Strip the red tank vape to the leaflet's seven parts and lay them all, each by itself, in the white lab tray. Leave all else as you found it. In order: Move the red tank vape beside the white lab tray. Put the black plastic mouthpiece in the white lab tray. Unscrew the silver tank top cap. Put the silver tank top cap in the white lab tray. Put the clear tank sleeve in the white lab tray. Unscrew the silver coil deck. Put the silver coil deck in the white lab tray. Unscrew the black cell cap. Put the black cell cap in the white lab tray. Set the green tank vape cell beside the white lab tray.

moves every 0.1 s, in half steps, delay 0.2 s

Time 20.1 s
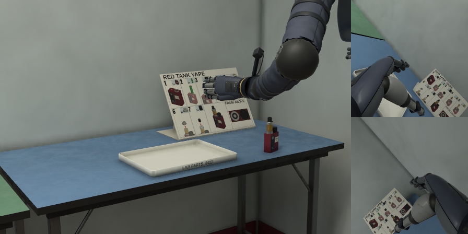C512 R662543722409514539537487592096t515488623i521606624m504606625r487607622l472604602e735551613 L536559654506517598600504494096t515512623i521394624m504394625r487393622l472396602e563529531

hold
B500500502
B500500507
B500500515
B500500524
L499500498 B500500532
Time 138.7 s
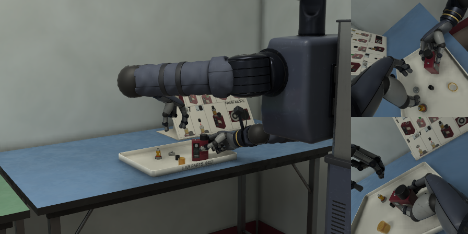C512 R520622686409542498498500600023t516527624i524565626m507566625r490543556l478542551e639603687 L496603690499600500420499440053t515486624i524419625m506418625r490460566l478461560e467549599

L543492494500536500500t500501500i500502500m500502500e513494527
L543492494500536500500t500501500m500501500
L543494494498538501500t500494499i500505500m500506499r500500499l501499499
L545496494498536501500t500497500i500503500m500503500r499500500l501500500
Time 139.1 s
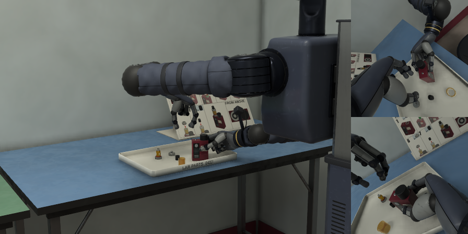C512 R520622686409542498498500600023t516527624i524565626m507566625r490543556l478542551e639604687 L506601688500600500406500467041t515481624i524426625m506425625r490460566l478461560e470549606

L547496493500536500500t500496500m500502500
L547496493499536498500t500491498i500504499m500504499r500500498l500500498
L544498493499536498500t499500500i500500501m499500500r501500500l500499500
L535512496500536500500t500502500i500499500m500499500l500500501e524504530
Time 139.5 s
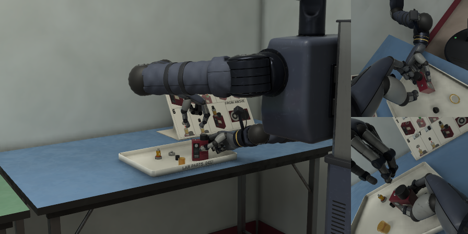C512 R520622686409542498498500600023t516527624i524565626m507566625r490543556l478542551e639604687 L514600687499600500400499490033t515477624i524429625m506429625r490460566l479461560e473549611

L524526498500536500500t500505501r500500501l500500501e526504533
L512536497500534500500e525514527
L504538500500530500500e524520521
L500532500500522500500e520516518
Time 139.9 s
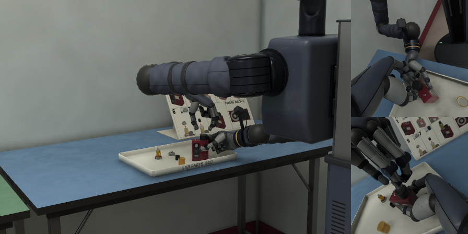C512 R520622686409542498498500600023t516527624i524565626m507566625r490543556l478542551e639604687 L521604686500600500401500517033t515477624i524429625m506429625r490460566l479461560e479550617

L500522500498514501500
L500510500500508500500
hold
L499500498
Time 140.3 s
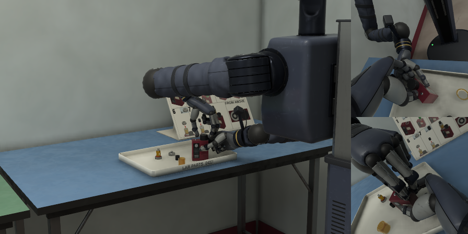C512 R520622686409542498498500600023t516527624i524565626m507566625r490543556l478542551e639603687 L521610686500600500405500532034t515477624i524429625m506429625r490460566l478461559e483554622

hold
Lt500496500i500503500m500504500
Lt500495500i500504500
Lm500505500
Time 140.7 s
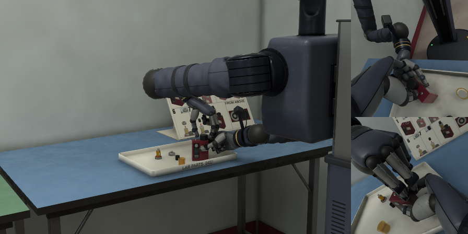C512 R520622686409542498498500600023t516527624i524565626m507566625r490543556l478542551e639603687 L521610686500600500405500532034t515477624i524429625m506429625r490460566l478461559e483554621

Ri498483494m498486493 Lt500496500i500504500m500505500
Lt500501500i500504500
Li500504500m500505500
Li500504500m500499500
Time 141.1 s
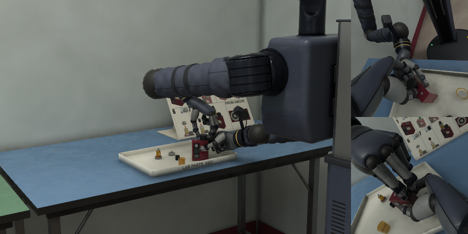C512 R520621686409542498498500600023t515527624i524565626m505565625r490543556l478542551e639603687 L521610686500600500405500532024t515473624i524434625m506434625r490460566l478461559e483554621

Li500504500m500499500
L498500501498498501500i500502500
L498500501500490500500t501488498i499504499m500507498r500500499l501500499
L500500500500480500500t502480495i498508497m499511496r500500497l501500497
L499500498500462500500t501485496i499507498m499509497
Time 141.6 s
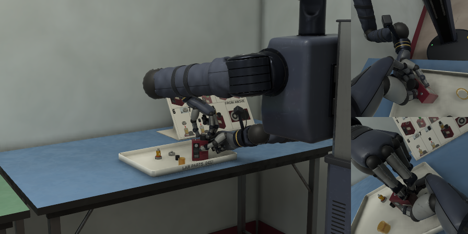C512 R520621686409542498498500600023t516527624i524565626m505565625r490543556l478542551e639603687 L521610686500600500405500531024t515475624i524437626m506434626r490460566l478461559e483554621

L500500500500446500500t501483495i499508497m499510496r500500497
L500500500501432502500t503480494i499509497m500511496r500500497l501500498e456494445
Rt503530488i498482494m501486494 L498498501503420501500t506477492i498510496m500513494l501500498
L497498499502408499500t509474490i498511496m499515493r500500497l500500498e454480432
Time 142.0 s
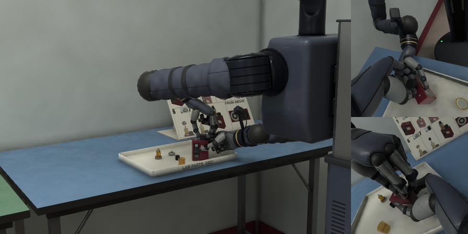C512 R520621686409542498498500600023t516528624i524565626m505566625r490543556l478542551e639603687 L521610686500600499400500500019t512472624i524438625m506436625r490460562l479461557e476554613

L498498501502402499500t511470488i497513495m499518492r500500497l500500498e461444444
L500498500502414499500l500500498e475412468
L500498500502430499500t506470488i497514495r500499498l500499498e493398488
L500498500500440500500m499516493l500499498
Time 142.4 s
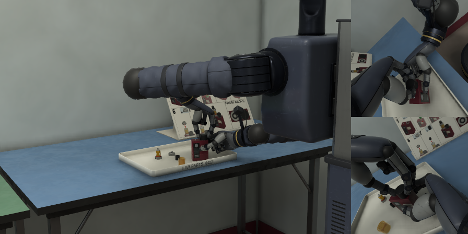C512 R519622686409542498498500600023t516528624i525566626m507567625r490543556l478542551e639603687 L521610686499600500421499439018t516471624i524438625m506436625r490460559l479461554e468544603

L499498498500442500500t502471488m498515493e505446501
L499498498500442500500t501479492i498511496m499511495r499499499l500499499
L501500497500442500500t501477492i498512496m499512495l500499499
L502500499500442500500t500479493i498511496r499499499
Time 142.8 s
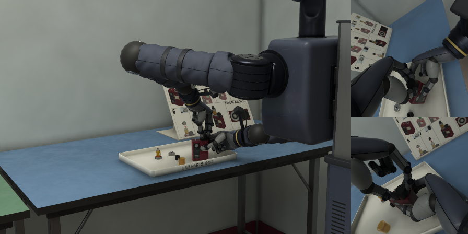C512 R520621686409542498498500600023t515528624i525565626m507566625r490543556l478542551e639604687 L521610686499600500450500413019t517471624i524438625m506437625r491460557l479460552e469532603

L501500502500430500500t501475490i497513495m500513494r500499499
L500500500500414500500t502472489i497515495m500515494r500498499e516522532
L500498500500400500500t502473490i497514495m500514494
L500498500500394500500t502471488i497515494m499516493
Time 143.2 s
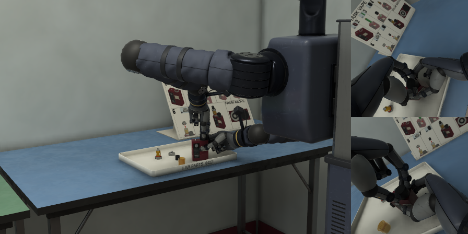C512 R520621686409542498498500600023t515528624i525565626m507566625r490543556l478542551e639603686 L521610686500600500493500400019t516471624i524438625m506437625r490459556l478459551e469533604

L501500502500392500500e551516572
L500500500498392501500
L500500500498398501500t501471488
L500500500498408501500e555524556
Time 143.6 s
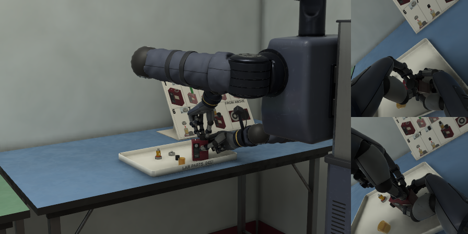C512 R519621686409542498498500600023t515528624i525565626m507566625r490543556l478542551e639604687 L521610686500600501563500422018t516471624i523438625m505437625r490457556l478459551e477537616

L499500498498432501500
Rt505530489 L501500497498466501500t500477491i499512496m501512494l500499500
L501500497500490500500t499480493i499510497m501511495
Lt500478492i498511497
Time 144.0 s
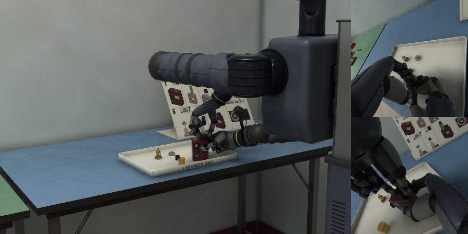C512 R520621686409542498498500600023t515527624i525565626m507566625r490543556l478542551e639603687 L521610686500600500598500479018t516471624i523438625m505437625r490457556l478459551e489543628

Lt499479493i498510497
Lt500488497i499506499m500506498
Lt500499500i500501500m500501500
L500498500500502500500t500501500i500499500m500499500
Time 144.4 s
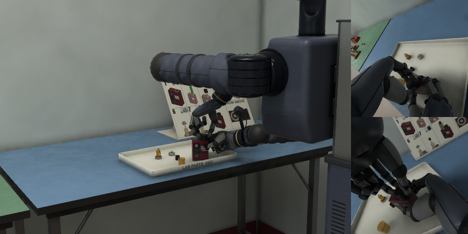C512 R520621686409542499498500600023t516527624i525564626m507566625r490543556l478542551e639604687 L521610686500600500598500481019t515471624i524438625m506437625r490457556l478458551e489543628

L499500498500506500500t500502500i500497500m500497500
L499500498500522500500t500503499i500496499m500496499
L500500500500550500500t500505500i500494500m500494500r500501502l500501501
L498500501500576500500i500494500r500502504l501503503e458474460
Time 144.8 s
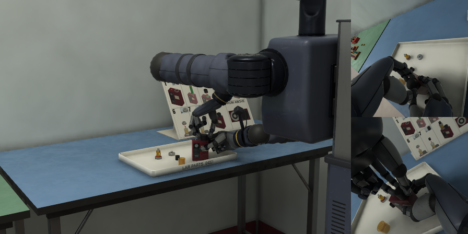C512 R520622686409542499499500600023t516527624i525564626m507566625r490543556l478542551e639604687 L521610686500600500597500477024t516474624i524435625m506434625r490457556l478458551e488542627

L499500498500594500500r500503505l500501503
L499498498500600500500t499500500r500501506l501502505
L500498500500602500500m501499500e444480428
L500498500500602500500i499500500r500500504l501500502
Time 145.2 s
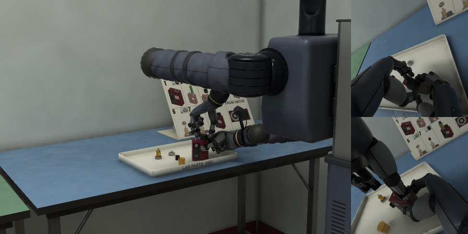C512 R520622686409542498498500600023t516527624i525565626m507566625r490543556l478542551e639603686 L521610686500600499569500428034t516478624i524429625m506429625r490460560l478460554e477538616

L502498499499602498500l500500502e462480439
L499500498501594497500r500500502e480466458
L498498501502576499500l500500502
L499498503502560499500r500500501e503464494
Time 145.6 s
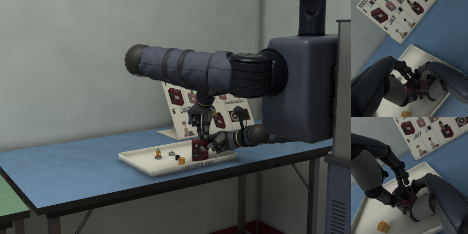C512 R520622686409542498498500600023t516527624i525564626m507566625r490543556l478542551e639603686 L521610686499600499511499401034t515478624i524429625m507428625r490460565l479460557e471535607

L499498503501554497500l501500501
L498498501499552498500
L498498501500552500500e488542491
L500500500500554500500e481582488
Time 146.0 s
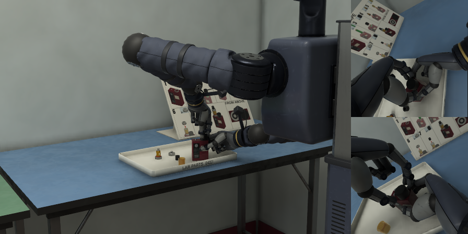C512 R520622686409542498498500600023t516527624i525565626m507565625r490543556l478542551e639604687 L521610686499600500458499409034t515478624i523429625m507428625r490460566l479461559e470527604

Re500496500 L499502498500554500500e487594489
Rt505531488 L500500500500564500500e501596502
L500502500500582500500
L500498500500596500500
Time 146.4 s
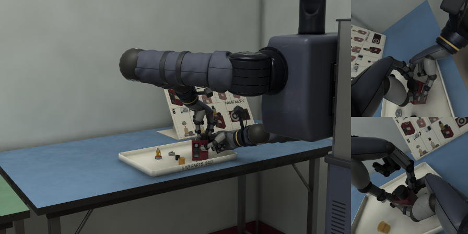C512 R519622686409542498498500600023t516527624i525565626m507566625r490543556l478542551e639603687 L521610686499600500427499432034t515478624i523429625m507428625r490460566l479461559e468546603

L502500499500602500500
L503500501500598500500
L501500502500588500500e556502569
L500500500498564501500
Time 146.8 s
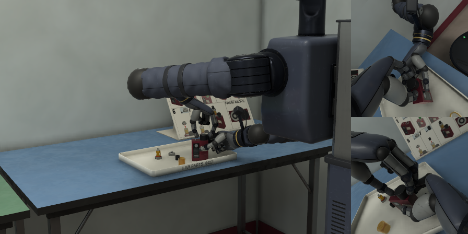C512 R520622686409542498498500600023t516527624i525565626m507565625r490543556l478542551e639603687 L521609686500600500400500494034t515478624i523429625m507428625r490460566l479461559e477554615

L500500500499532503500
hold
hold
hold
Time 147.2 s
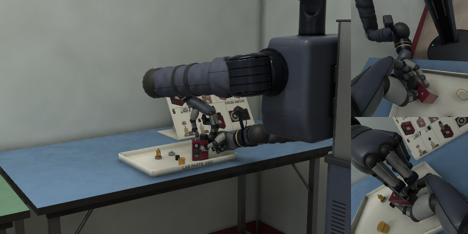C512 R520622686409542498498500600023t516527624i525565626m507565625r490543556l478542551e639603687 L521610686500600500405500531034t515478624i523429625m507428625r490460566l479461559e483553622

hold
Lt500497500i500503500m500505500
L499498498t500496500i500504500
Li500504500m500505500
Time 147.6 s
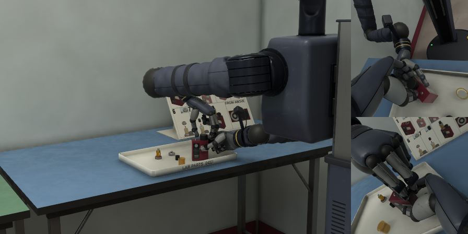C512 R520622686409542498498500600023t516527624i525565626m507565625r490543556l478542551e639603687 L521610686500600500405500531034t515477624i523429625m507428625r490460566l479461559e483553622

Lt500497501i500504501m500505500
Lt500497501i500504501m500505500
Lt500497500i500505500m500501500
Lt500500499i500507499
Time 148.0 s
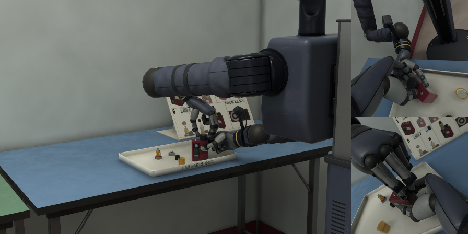C512 R520622686409542498498500600023t516527624i525565626m507565625r490543556l478542551e639603687 L521609686500600500405500531025t515474624i523434626m507434626r490460566l479461559e483553622

L500500500500496500500t500495499i500504499m500503499
L500500500500482500500t501488497i499506498m499508497r500500498l500500499
Rt505531488i496482493 L499500498500464500500t501486497r500500497l500500497
L499500498500440500500t502485496i499507498m499507497e459496454
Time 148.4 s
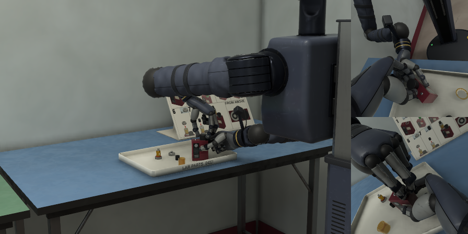C512 R520622686409542498498500600023t516527624i525565626m507565624r490543556l478542551e639603687 L521609686500600500405500530023t515474624i524437626m507435626r490460566l479461559e483553621

L499500498502420499500t502484496m500507497r500500497
L499498498502406499500t503483495i499508497m500509497r500500497l501499498
L500498500502400499500t503480494i498510497m500510496l501499498e453464430
L500498500502410499500t503480494i498511497m500511496r500500497l501499498e468426456
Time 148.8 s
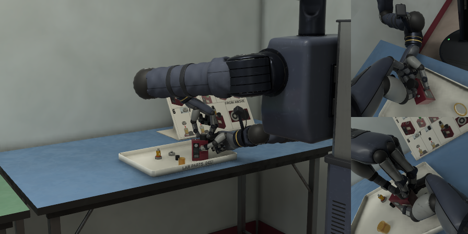C512 R519622686409542498498500600023t517527624i524565626m507565624r490543556l478542551e639603687 L521610686499600500402499482020t514471624i524437626m506436625r490460562l479461556e472552609

L502498499502426499500l500500498e485408479
Rt504532488m499488495 L502500499501436502500r500499497l500500498e501402495
L500498500500440500500
L499500498500444500500r500499498l500499498
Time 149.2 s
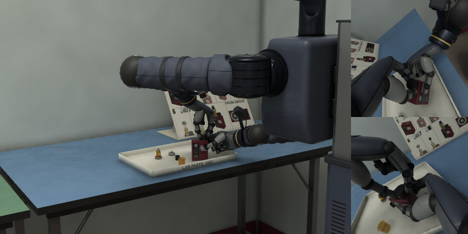C512 R519622686409542498498500600023t517527624i524565626m507565624r490543556l478542551e639604687 L521610686500600500426500433019t515471624i524438626m507436625r490460560l479459554e468540603

L499500498500446500500t503481494r500499498e512458509
L501500497500448500500t502486496i498508497m499508497
L499500498500446500500t503484495m499509496r499499499l500499499
L500500500500432500500t503482495i498510497m499510496r499499499
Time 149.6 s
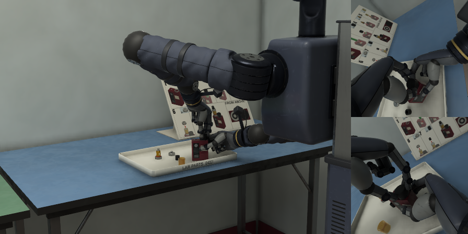C512 R520621686409542498498500600023t516527624i524564626m506565624r490543556l478542551e639604687 L521609686499600500464499407019t515471624i524437626m507436626r490459557l478459551e471526604

Rt504532488i498482494 L500500500500418500500t503480494m500511496
L500500500500406500500e522524543
L500500500500396500500i498511496r500499500
L501500502501388502500i498512496e553516576
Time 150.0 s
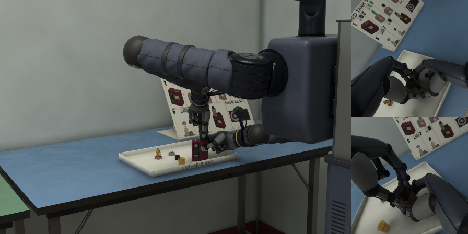C512 R519622686409542498498500600023t516527624i524564626m506565624r490543556l478542551e639604687 L521609685500600500515500401019t515471624i524437626m506436626r490458556l478458551e473531609

L500500500498386501500
L500500500498392501500
L501500497498402501500e556524557
L501500497498426501500
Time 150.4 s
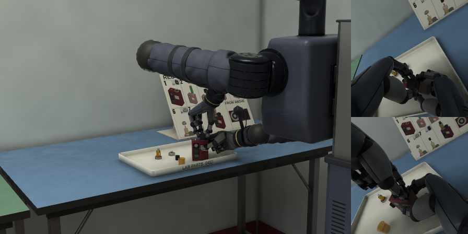C512 R520621686409542499498500600023t516527624i525564626m506565624r490543556l478542551e639603687 L521609686500600501581500442019t515471624i524437626m507436626r490457556l478458551e484536623

L501498497498462501500t502482495i498509497m499509496
Lt501484495
Lt501486496i498508498m500508497
hold
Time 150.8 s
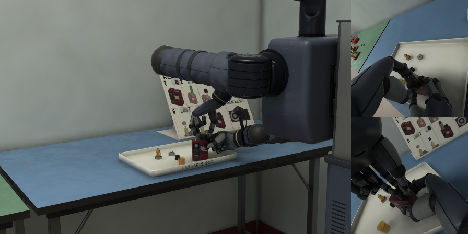C512 R520622686409542498498500600023t516527624i525564626m506565624r490543556l478542551e639604687 L521609686500600500598500481019t515471624i524437626m507436626r490457556l478458551e489538628

Lt501492498i499504499m500504499
L500500500t500499500i500501500m499501500
L500500500500502500500t500501500i500499500m499499500
L500500500500506500500t500502500i500497500m500497500
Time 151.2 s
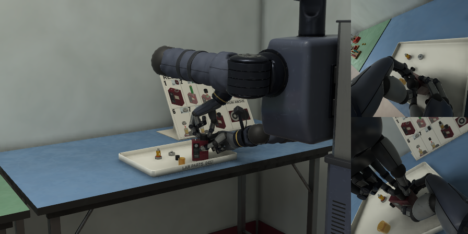C512 R520621686409542498498500600023t516527624i525564626m506565624r490543556l478542551e639604687 L521609686500600500598500481021t515472624i524437626m507436626r490457556l478458551e490538628

L500500500500522500500t500503499i500496499m500496499
L500500500500550500500t500506499i500492499m500494499r500501502l500501501
L499500498500576500500t500504500r500503503l500502504e457474458
L499498498500592500500t500502500i500496500r500502506l501503504
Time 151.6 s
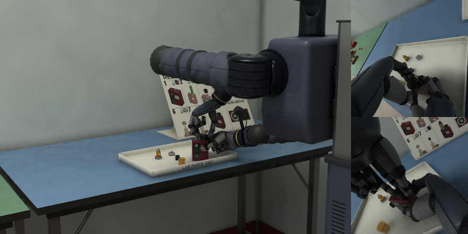C512 R520622686409542498498500600023t516527624i525564626m506565624r490543556l478542551e639604687 L521609686500600500593500463029t515476624i524432625m506432625r490457556l478458551e487537626

L500498500500600500500r500500504l501502505
L500500500500604500500t500499500r500500503l500500503e445482430
L501500497501602497500r500500502l500500503
L501498497501600497500r500500502l500500503e462482439
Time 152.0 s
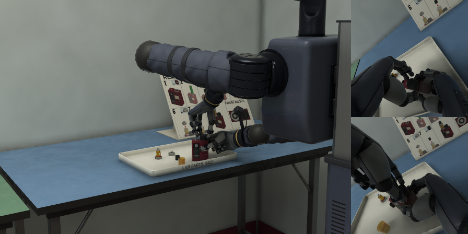C512 R520622686409542498498500600023t516527624i525564626m506565624r490543556l478542551e639604687 L521610686499600499546500411035t515478624i524428625m506429625r490459562l478461556e476532614

L499498498499592498500r500500502l501500502
L498498501502572499500r500500502e495462480
L501498502502556499500r500500502l501500501
L501498502500550500500
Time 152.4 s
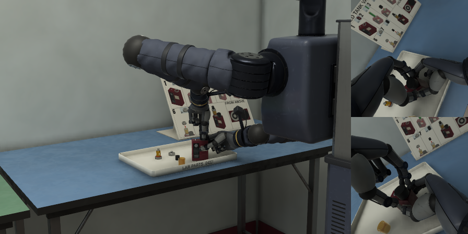C512 R519622686409542498498500600023t516527624i525564626m506565624r490543556l478542551e639603687 L521610685499600499483499401034t515478624i524428625m506429625r490459564l479461559e471527605

L499498503500548500500r500501501
L497498502500548500500e488532491
L498500501500550500500e476576482
L499502498499550498500e478598485
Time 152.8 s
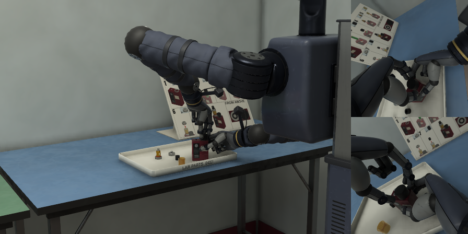C512 R520622686409542498498500600023t516527624i525564626m506565624r490543556l478542551e639603687 L521609686499600500450499414034t515478624i524428625m506429625r490460566l479461560e471525605

L500500500499554498500e486596492
L500500500500570500500e505602509
L500502500500588500500
L500500500500600500500
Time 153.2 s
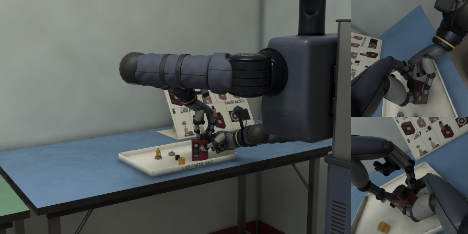C512 R520622686409542498498500600023t516527624i525564626m506565624r490543556l478542551e639604687 L521609686499600499419499442034t515478624i524428625m506429625r490460566l479461560e469546603

L502500499500602500500
L503500501500594500500
Rt503532488m499489496 L501500502500582500500
L500500500499552503500e538492545
